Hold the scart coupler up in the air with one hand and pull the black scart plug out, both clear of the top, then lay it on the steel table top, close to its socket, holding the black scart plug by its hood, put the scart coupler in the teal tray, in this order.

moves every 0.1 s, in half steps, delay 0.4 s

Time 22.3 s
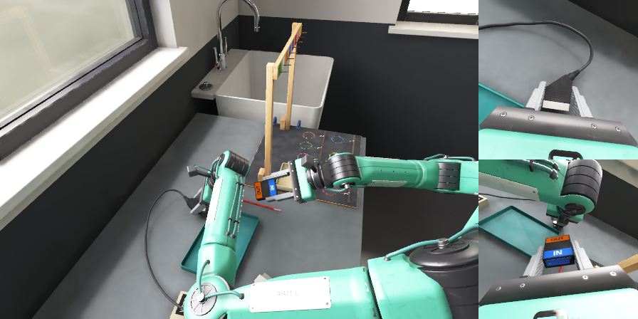C540 R514661408411543514491453588050e649667422 L458689417440580508508496600046e484652320

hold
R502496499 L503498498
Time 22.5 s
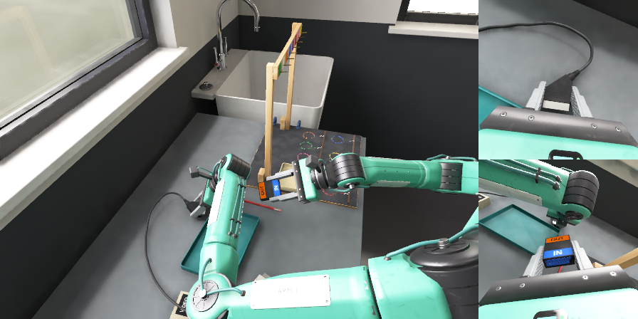C540 R515661408411543514491453588050e650667422 L458691417439579505508500600046e485652321

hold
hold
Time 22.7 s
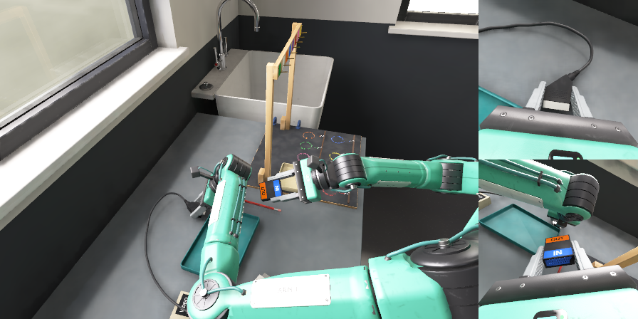C540 R516661407411543514491453588050e650667422 L458691417439579505508500600054e485652321

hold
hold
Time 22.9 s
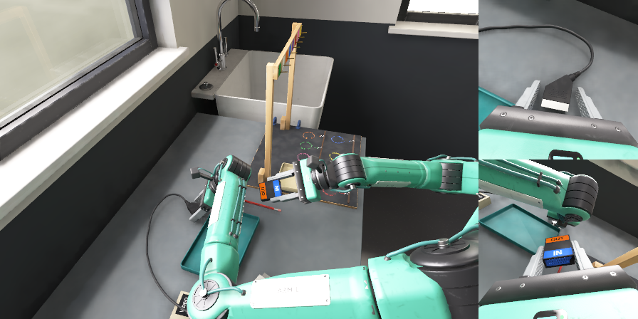C540 R515661408411543514491453588050e650667422 L458692417439579505508500600068e485652321

hold
hold
L502498499
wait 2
Re499484510
Re502462527
Re501448537
Re501444537
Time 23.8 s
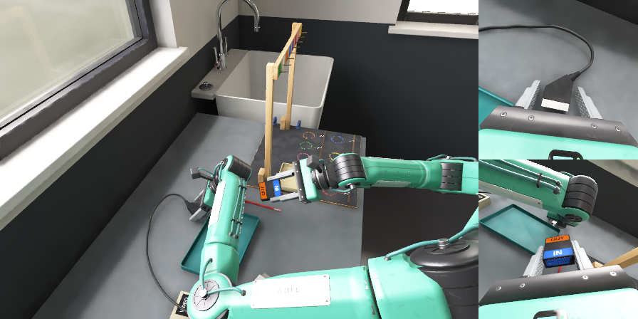C540 R515661408411543514491453588050e650667422 L458692417439579505509500600068e485652321

Re499442533
R495502496497500499500e493458519 L502492499
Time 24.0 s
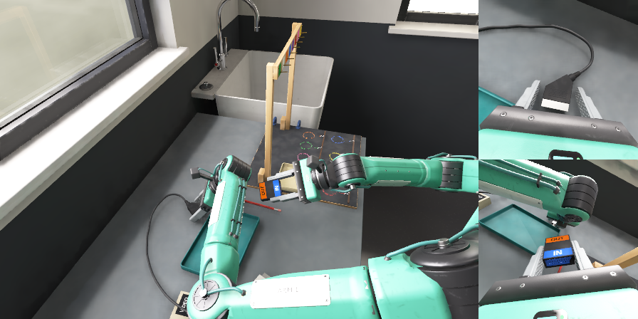C540 R515661407411543514491453588050e650663425 L458692417439579505509500600068e485652321

R484508489492502498500e480474502 L502482499
R463520481485502498500e462490483 L498466497501502502500
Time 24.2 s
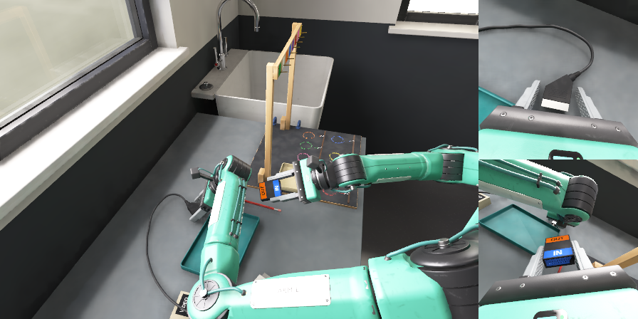C540 R515661408411543514491453588050e651657429 L458692417439579505509500600068e485652321

R440532473477504497500e443504464 L496450493501504502500
R424542467470506497500 L486442485501510502500
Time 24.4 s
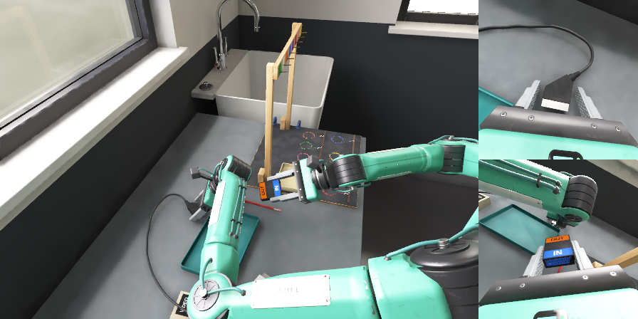C540 R515661408411543514491453588050e651654430 L458692417439579505509500600068e485652321

R417544464468506498500 L472442477499518503500
R424546467470506497500 L460444468500524504500
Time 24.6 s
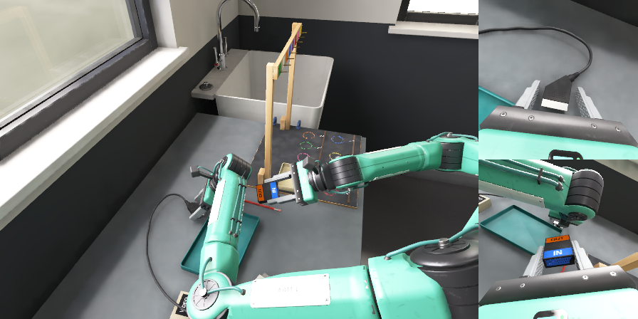C540 R511664406411545512492459591050e647651430 L458688417439579506509500600068e484651321

R437544473473506498500 L455448464503528505500
R460542480477504497500e460500461 L453450461503530505500
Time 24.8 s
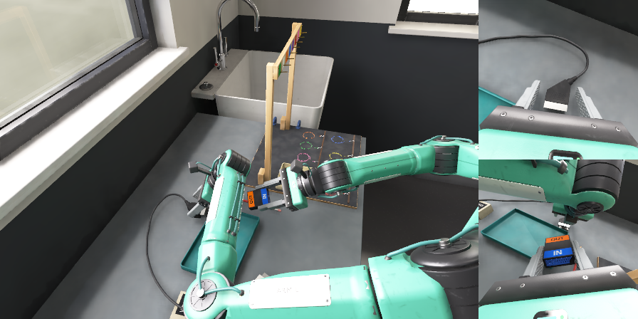C540 R502668402412547509493470595050e639653424 L456682415438578508513500599068e483648318

R484540489483502499500e477490486 L451450462503532505500
R498538497487502498500e491496494 L451452462503532505500
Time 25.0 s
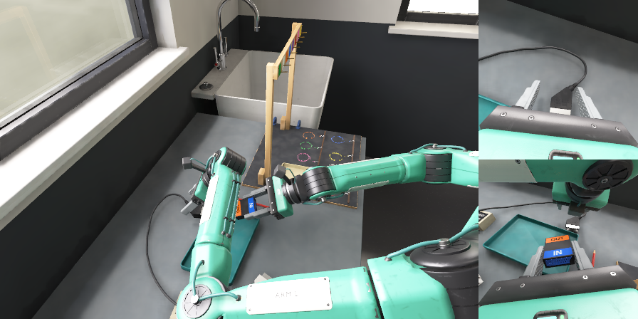C540 R493674399413549505495481598050e632654417 L452676412438577514522500598068e480644312

R502536499490502499500e494500494 L453452461501532506500
R502532496490502499500e495494499 L454452462501530506500
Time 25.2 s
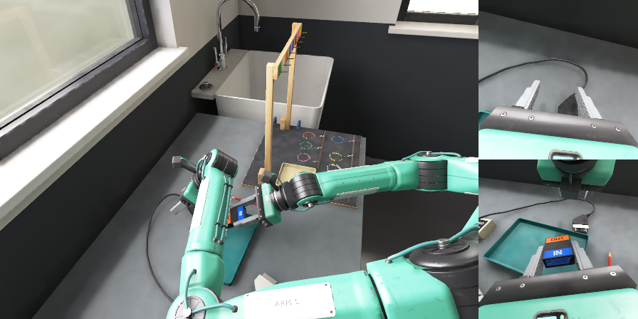C540 R488679396414551502496490599050e627655412 L446671408439576522533499595068e478638303

R503524498493502500500e496492500 L458456465503528505500
R505524501e495494499 L467466473502522503500
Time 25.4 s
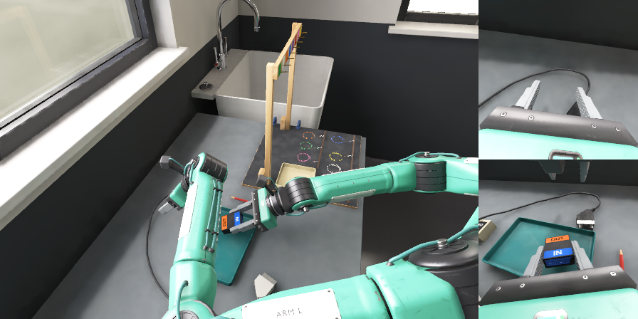C540 R487683396414551500497495600050e627654412 L441666404440574530544499590068e478631295

R503518501500500496512 L480478482502514503500
R501512502 L489490490501508502500
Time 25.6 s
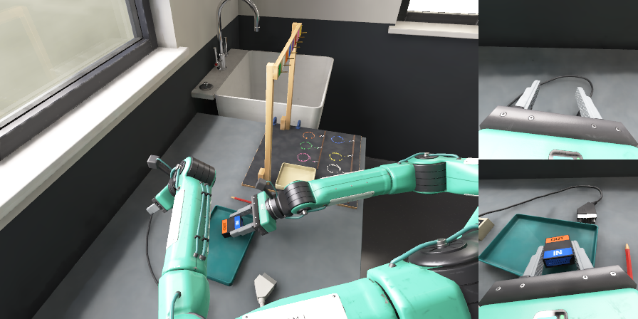C540 R487686396414550499498499600050e626654412 L436661400442572537554500584068e478624287

L495494496
hold
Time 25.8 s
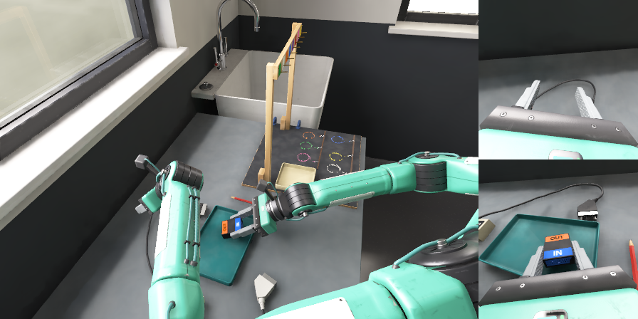C540 R487688396413550498498500600050e627654413 L432657397444571543561500579068e478618282

hold
hold
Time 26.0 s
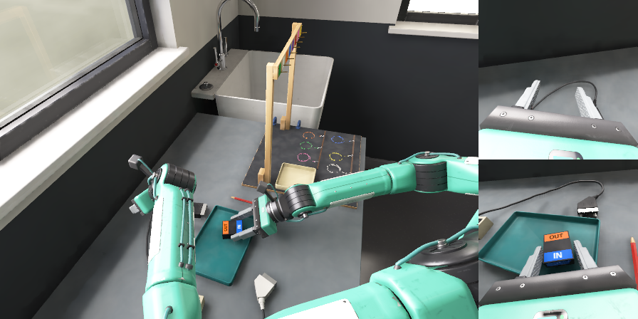C540 R487690396414551498498501600062e627654413 L430656396445570545563500577068e479617280

hold
hold
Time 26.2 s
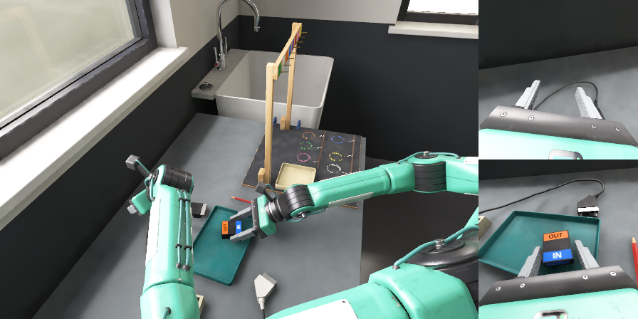C540 R487690396414551498498500600062e626653412 L430656396445570545564500577068e479616279

hold
hold
L504498500
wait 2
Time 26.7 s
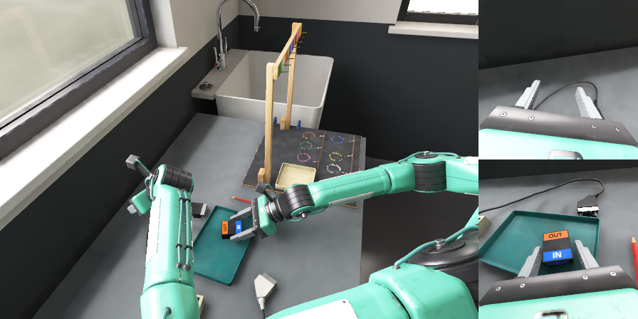C540 R487690396414552498498500600062e626653412 L430656396445570545564500577068e479616279

R503496498
R505490497
R509478499
R518458499
R528442500500500500538
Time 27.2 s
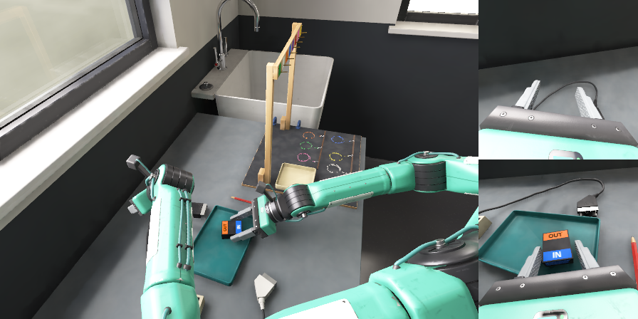C540 R487690396414552498498500600062e626653412 L430656396445570545564500577068e479616280

R539428500
R549422501
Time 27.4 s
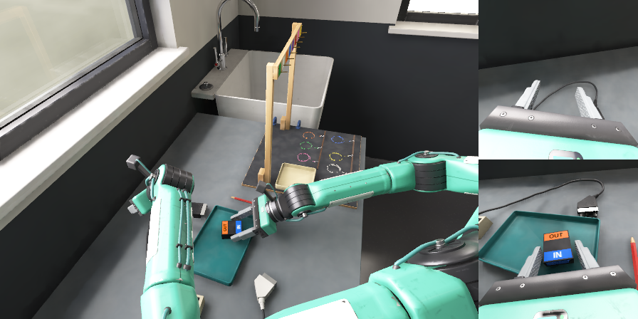C540 R487688396414552498498500600062e626653413 L430656396445570545564500577068e479616280

R554424500
R551430500e532472537
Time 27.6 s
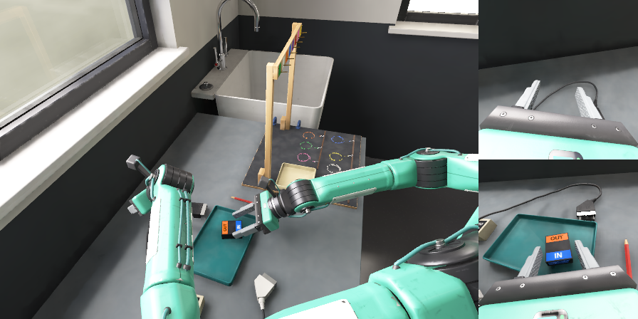C540 R490682396414552498498500600066e629651417 L430656396445570545564500577068e479616280

R538450498e521476527
R524468497
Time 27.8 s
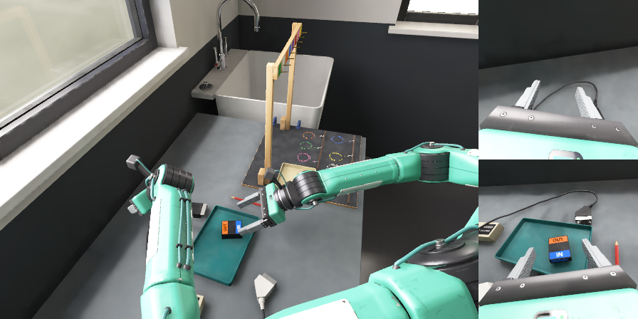C540 R494675396414552498498500600098e631650419 L430656396445570545564500577068e479616280

R512484500
R504492500
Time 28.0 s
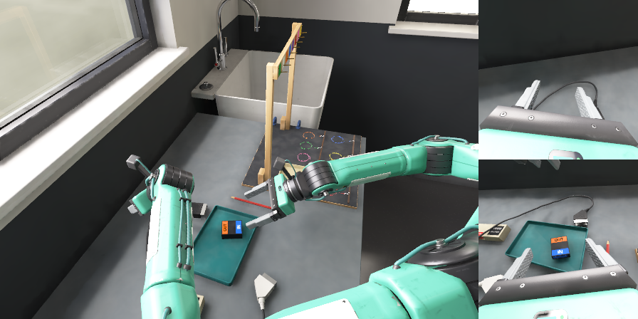C540 R501666396414552498498500600100e637647426 L430656396445570545564500577068e479616280

hold
hold
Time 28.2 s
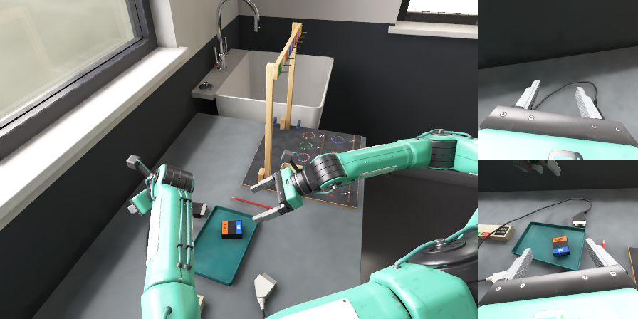C540 R504662396414552498498500600100e639645428 L430656396445570545564500577068e479616279

hold
hold
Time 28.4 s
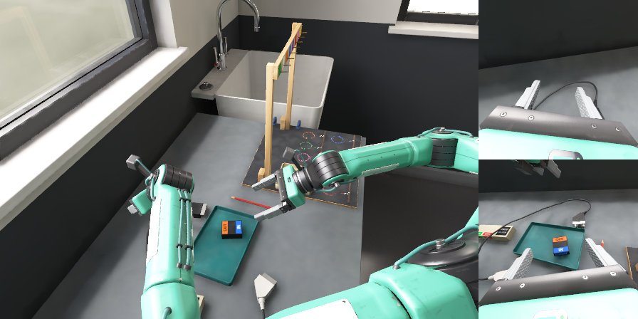C540 R504662396414552498498500600100e639645428 L430656396445570545564500577068e479616280

hold
hold
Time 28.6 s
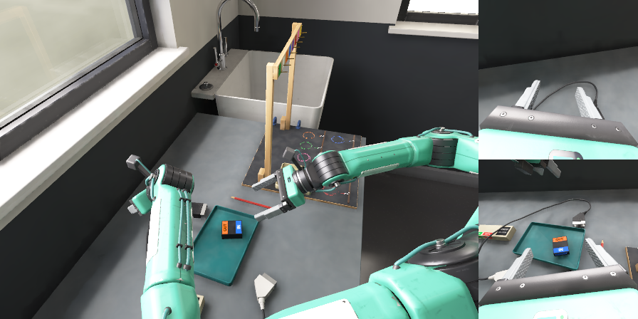C540 R504662396414552498498500600100e639645428 L430656396445570545564500577068e479616280

hold
hold
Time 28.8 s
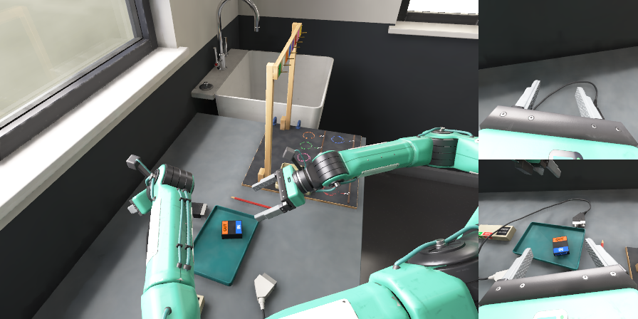C540 R504662396414552498498500600100e639645428 L430656396445570545564500577068e479616280

hold
hold
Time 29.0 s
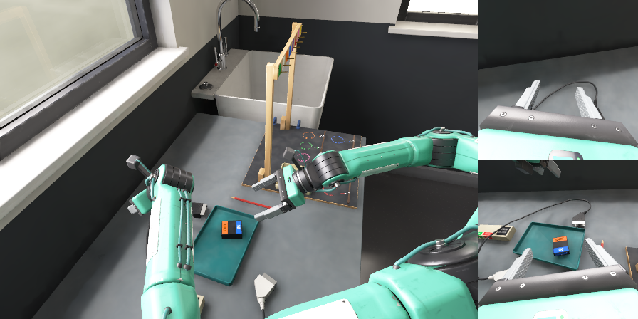C540 R504662396414552498498500600100e639645428 L430656396445570545564500577068e479616280

hold
hold
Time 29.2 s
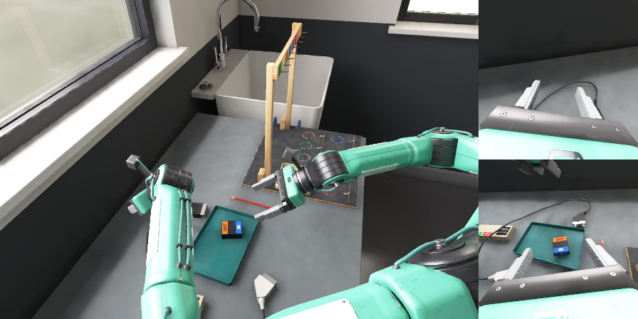C540 R504662396414552498498500600100e639645428 L430656396445570545564500577068e479616280

done
